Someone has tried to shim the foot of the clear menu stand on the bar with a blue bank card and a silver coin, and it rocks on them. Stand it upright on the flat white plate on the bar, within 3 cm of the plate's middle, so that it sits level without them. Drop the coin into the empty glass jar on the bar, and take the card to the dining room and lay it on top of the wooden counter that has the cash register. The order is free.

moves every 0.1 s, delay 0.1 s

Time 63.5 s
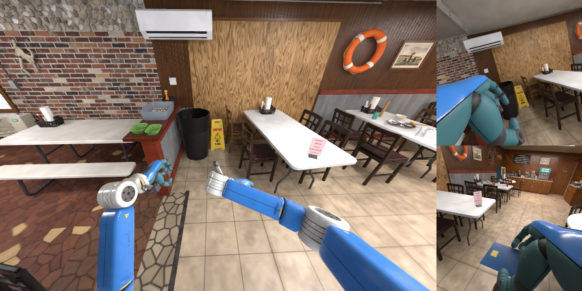C532 R525632370500582557600500499031t516516608i516578608m507545562e569598300 L452605362545577545518542411018t517476606i517430607m506456574e440633256 E500531

hold
hold
hold
B501500500
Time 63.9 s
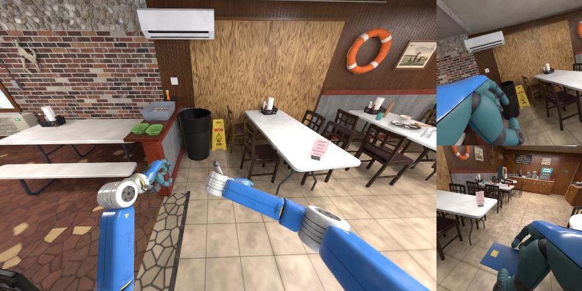C532 R525632370500582557600500499031t516516608i516578608m507545562e570598300 L452605362545577545518542411018t517476606i517430607m506456574e440633256 E500531

B503500498
B507500496
B511500493
B515500490
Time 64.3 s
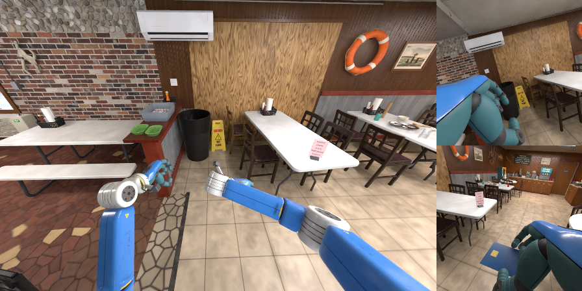C531 R525631371500582558600500499031t516516608i516578608m507545562e569598302 L452604362545577546518542411018t517476606i517430607m506456574e440633258 E500531

B519499488
B523499486
B526499483
B529499481
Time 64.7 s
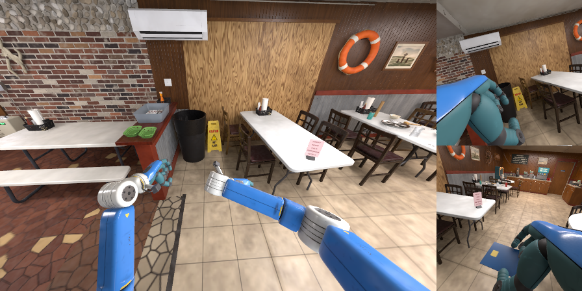C531 R525631371500582558600500500031t516516608i516578608m507545562e570598301 L452605362545577546518542411018t517476606i517430607m506456574e440633258 E500531

B533499479
B536499477
B540498474
B542498472
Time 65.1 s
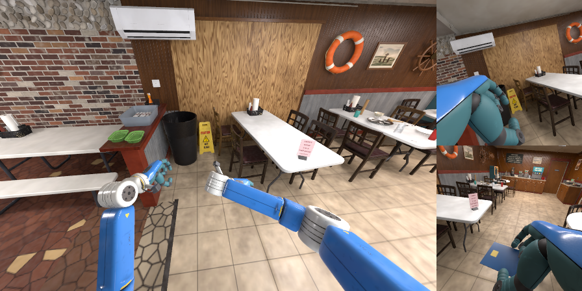C531 R525631371500582558600500500031t516516608i516578608m507545562e570598301 L452604362545577546518542411018t517476606i517430607m506456574e440633258 E500531

B546498470
B549498468
B553497465
B556497464
